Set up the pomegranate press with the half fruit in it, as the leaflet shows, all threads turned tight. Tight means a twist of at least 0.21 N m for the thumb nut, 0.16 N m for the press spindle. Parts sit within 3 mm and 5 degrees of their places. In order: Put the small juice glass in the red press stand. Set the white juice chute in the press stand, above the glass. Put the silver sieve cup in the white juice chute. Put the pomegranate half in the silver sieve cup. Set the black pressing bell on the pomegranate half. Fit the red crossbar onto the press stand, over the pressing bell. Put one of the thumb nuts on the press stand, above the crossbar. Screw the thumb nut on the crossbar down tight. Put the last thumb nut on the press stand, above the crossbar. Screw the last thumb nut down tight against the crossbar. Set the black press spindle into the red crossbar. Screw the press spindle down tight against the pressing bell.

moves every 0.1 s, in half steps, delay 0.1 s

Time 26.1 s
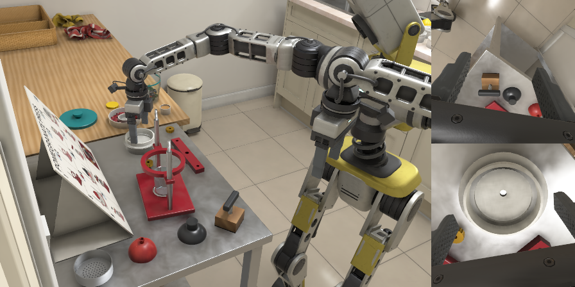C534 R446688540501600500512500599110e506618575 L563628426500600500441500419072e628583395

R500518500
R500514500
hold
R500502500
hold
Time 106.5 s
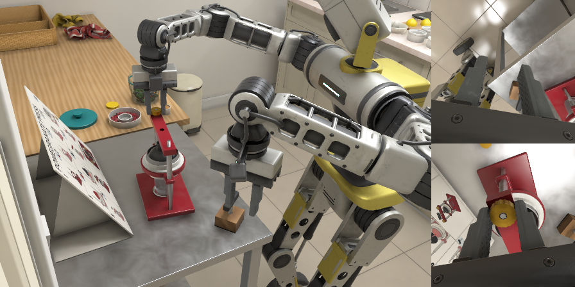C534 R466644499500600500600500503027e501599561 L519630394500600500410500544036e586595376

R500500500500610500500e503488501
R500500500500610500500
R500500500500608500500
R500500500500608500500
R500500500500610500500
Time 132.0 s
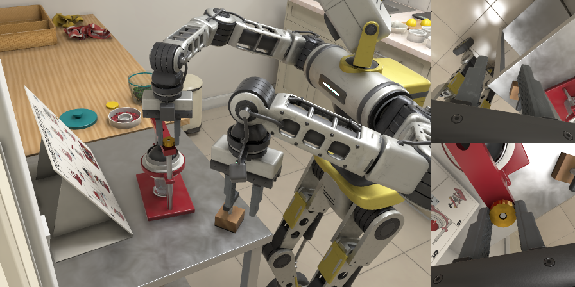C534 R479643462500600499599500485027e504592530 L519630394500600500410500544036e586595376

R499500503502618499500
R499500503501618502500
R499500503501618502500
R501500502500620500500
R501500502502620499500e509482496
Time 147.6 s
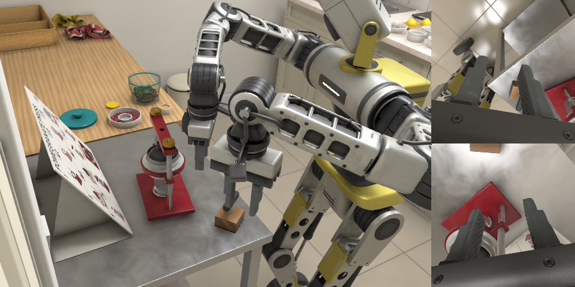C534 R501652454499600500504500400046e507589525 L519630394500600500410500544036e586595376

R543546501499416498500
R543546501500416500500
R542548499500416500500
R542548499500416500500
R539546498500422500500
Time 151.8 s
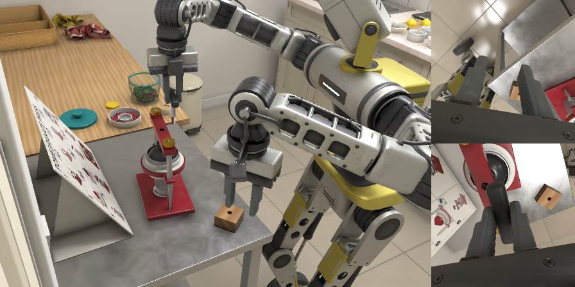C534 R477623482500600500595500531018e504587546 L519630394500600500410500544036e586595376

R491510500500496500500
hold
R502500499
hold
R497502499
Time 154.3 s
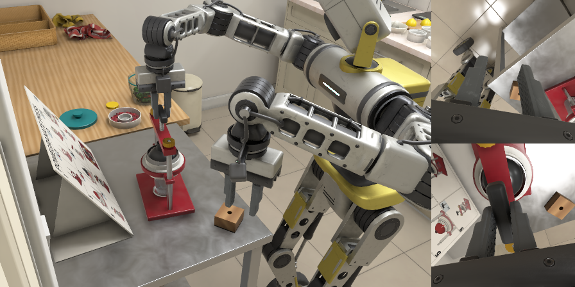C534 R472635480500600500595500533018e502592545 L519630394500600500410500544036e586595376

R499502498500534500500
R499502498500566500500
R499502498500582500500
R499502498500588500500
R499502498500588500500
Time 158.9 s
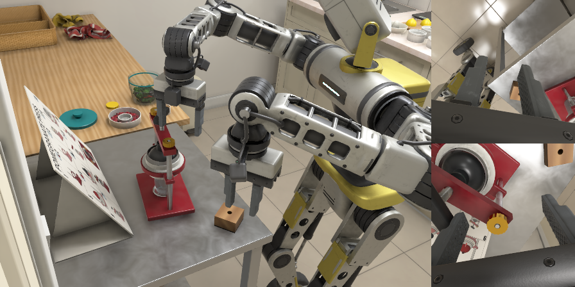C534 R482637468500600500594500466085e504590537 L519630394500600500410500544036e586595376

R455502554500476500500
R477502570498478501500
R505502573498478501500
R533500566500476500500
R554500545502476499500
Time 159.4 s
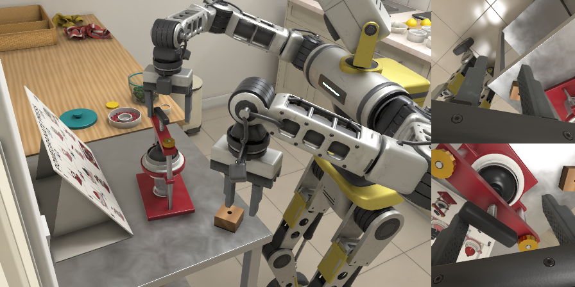C534 R479637485500600499599500488085e503591553 L519630394500600500410500544036e586595376

R564500517502478499500
R562500489500478500500
R547500465500476500500
R522500451502476499500e499490453
R495502445502476499500
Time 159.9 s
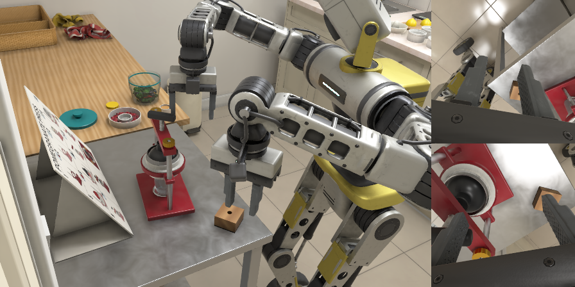C534 R492637482500600500599500510085e503590552 L519630394500600500410500544036e586595376

R469502455500476500500
R445502474499476498500
R434500502498476501500
R436502528498476501500
R450502552500478500500
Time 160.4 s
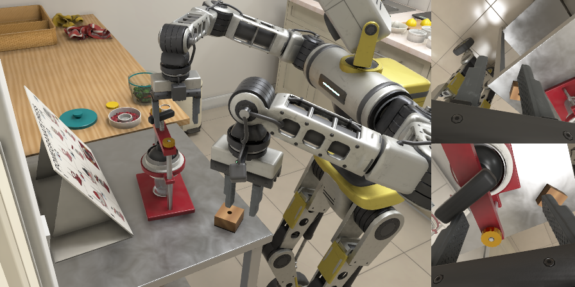C534 R479638478500600500594500533085e502592546 L519630394500600500410500544036e586595376

R472500570500478500500
R501500573500476500500
R526500565501476502500
R546500544501478502500
R560500517500478500500
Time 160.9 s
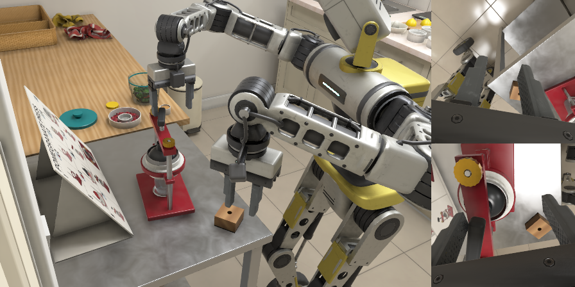C534 R481638495499600500585501553085e503594562 L519630394500600500410500544036e586595376

R555500488499476498500
R542502463502476499500e498490474
R518502446502476499500
R488500441500476500500
R461502453499478498500
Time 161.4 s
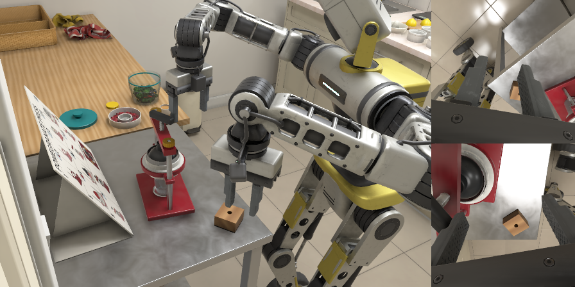C534 R488638485500600500571500570085e502593555 L519630394500600500410500544036e586595376

R441502471500478500500
R429502497500476500500
R430502526500476500500
R444502544498480501500
R465500546498484501500
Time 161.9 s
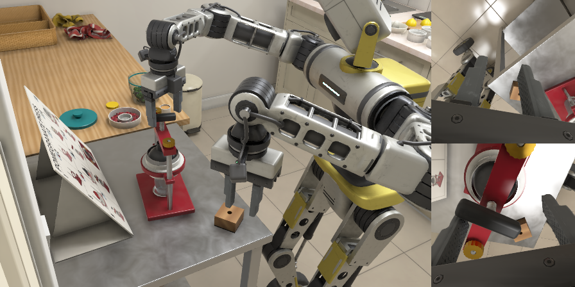C534 R471638486501600500554500584085e501596551 L519630394500600500410500544036e586595376

R488500521501488502500
R506500481
R514500455
R514500451
R509500464
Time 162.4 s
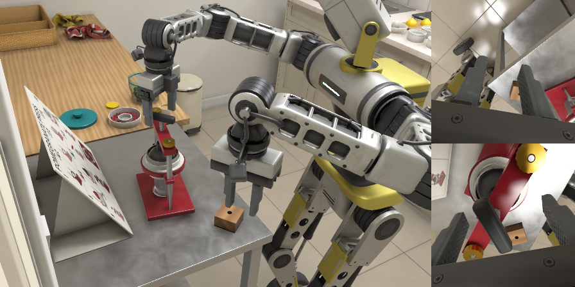C534 R472638482500600500550500587085e501596547 L519630394500600500410500544036e586595376

hold
R501500497
hold
hold
R500500500500500500460
R500500500500500500460
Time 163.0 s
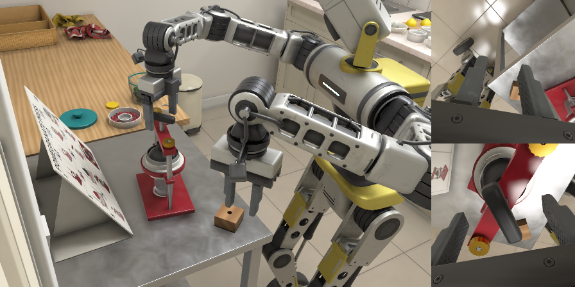C534 R472638480500600500550500587083e501596545 L519630394500600500410500544036e586595376

R500500500500500500460
R500500500500500500469
hold
hold
R499500498500518500500
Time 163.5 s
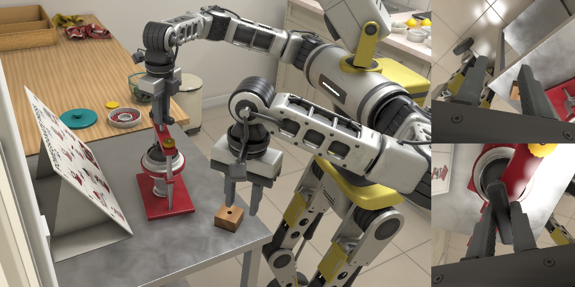C534 R472638480500600500550500587018e501596545 L519630394500600500410500544036e586595376

R499500498500548500495
R499500498500572500500
R499500498500582500500e504490503
R499500498500580500500
R499500498500576500500
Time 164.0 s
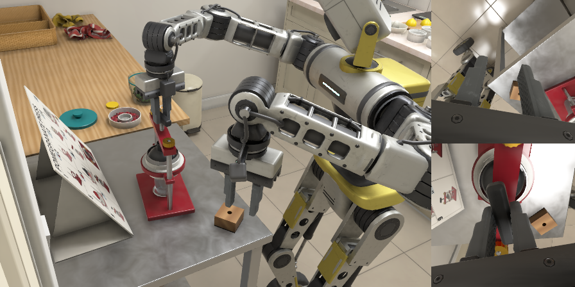C534 R472638481500600500588500548018e501594545 L519630394500600500410500544036e586595376

R499500498500556500500
R499500498500528500500
hold
hold
R498500501500504500525
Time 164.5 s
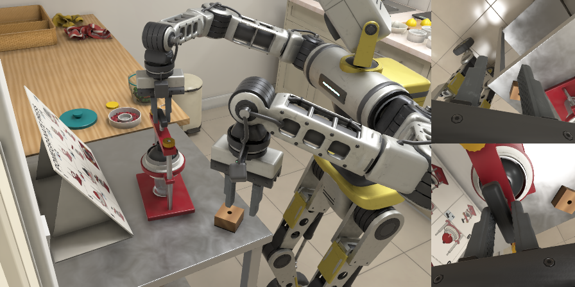C534 R472638480500600500598500519020e501594545 L519630394500600500410500544036e586595376

hold
hold
hold
R502496499
R502476499
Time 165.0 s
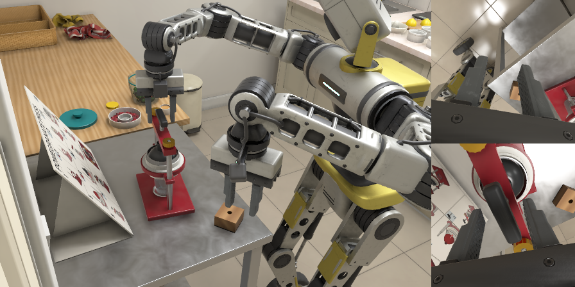C534 R472638480500600500598500517045e502593545 L519630394500600500410500544036e586595376

R504454503
R517438521
R536436540
R555464566
R573496584500500500500e514494605
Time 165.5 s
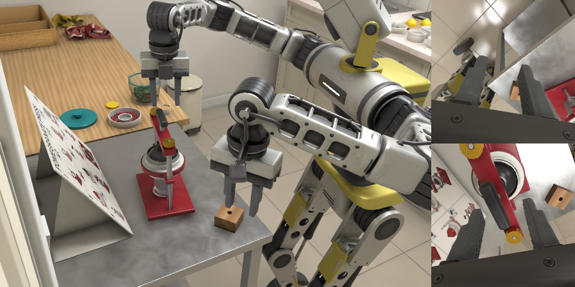C534 R478625486500600500598500517045e504588554 L519630394500600500410500544036e586595376

R579510592e522500612
R580510594
R580510590
R575510583
R559508565
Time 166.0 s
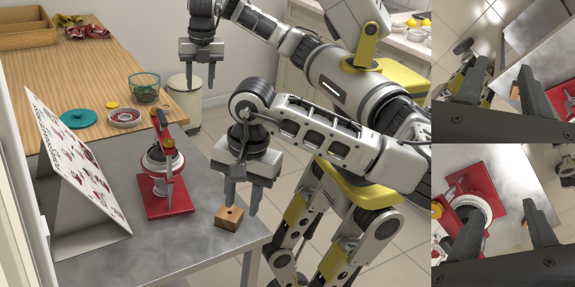C534 R499627511499600500598501517045e512590582 L519630394500600500410500544036e586595376

R539506543
R519504520
hold
hold
hold
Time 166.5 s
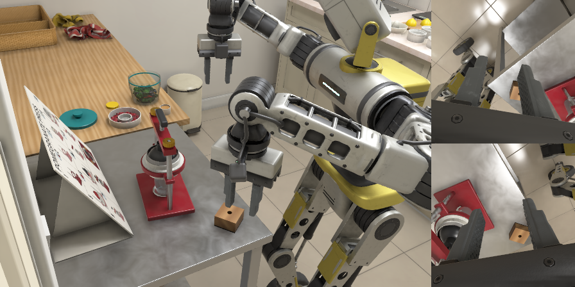C534 R506628518500600500598500517045e514592588 L519630394500600500410500544036e586595376

hold
hold
hold
hold
hold
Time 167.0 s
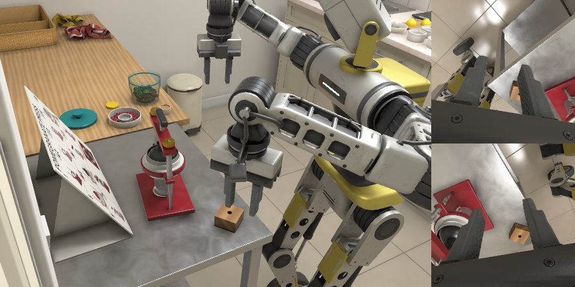C534 R506628518500600500598500517045e514592588 L519630394500600500410500544036e586595376

hold
hold
hold
hold
hold
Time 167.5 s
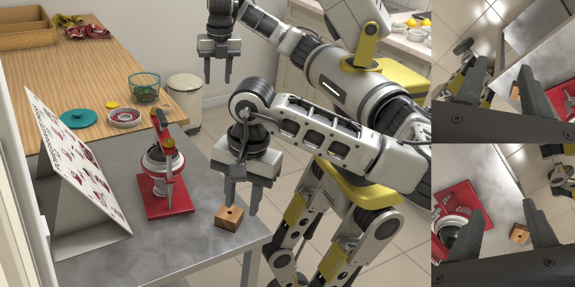C534 R506628518500600500598500517045e514592588 L519630394500600500410500544036e586595376

done
